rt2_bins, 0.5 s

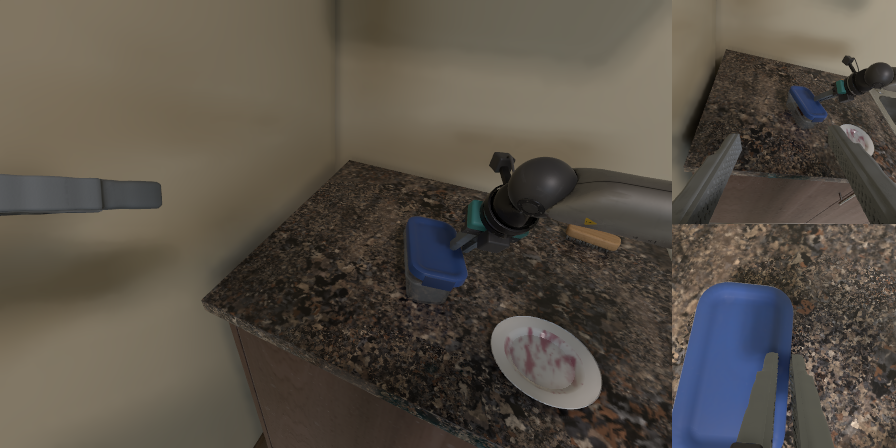R 460 -376 995, 52 -10 -85, -42 -90 -15, 11. L 340 70 1258, 49 -74 -46, -67 -66 35, 80. Camera 93 -26 1395, 76 -24 -61, -30 -95 0

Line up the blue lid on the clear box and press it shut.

0 129 136 124 102 131 129 255 128 128 128 128 128 128 0
